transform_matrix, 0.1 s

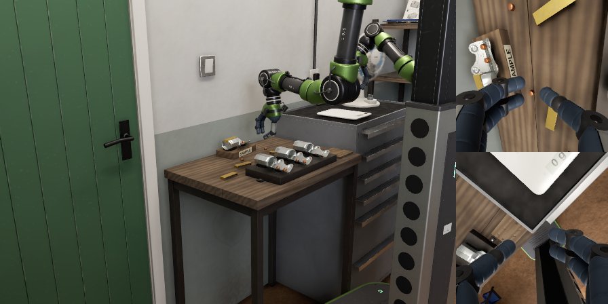R 409 -197 285, 0 0 -100, -52 -85 0, 39, tips 0 -29 145, 12 28 146, -12 28 146. L 508 244 120, 47 2 -88, -88 -2 -47, 17, tips 0 18 145, 12 -17 146, -12 -16 146. Base. Camera -891 1354 558, 80 -53 -28, -56 -83 -2
right matrix: 0.852 -0.524 -0.002 0.409 -0.524 -0.852 0.003 -0.197 -0.003 -0.001 -1.000 0.285; gripper: 0.039; thumb: 0.000 -0.029 0.145; index: 0.012 0.028 0.146; middle: -0.012 0.028 0.146
left matrix: 0.024 -0.882 0.470 0.508 -1.000 -0.017 0.018 0.244 -0.008 -0.470 -0.882 0.120; gripper: 0.017; thumb: 0.000 0.018 0.145; index: 0.012 -0.017 0.146; middle: -0.012 -0.016 0.146
base: 0.000 0.000 0.000

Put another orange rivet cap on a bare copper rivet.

right index: 0.012 0.027 0.147; middle: -0.012 0.027 0.146
left matrix: 0.356 -0.821 0.446 0.537 -0.927 -0.370 0.058 0.262 0.118 -0.435 -0.893 0.120; index: 0.012 -0.017 0.147
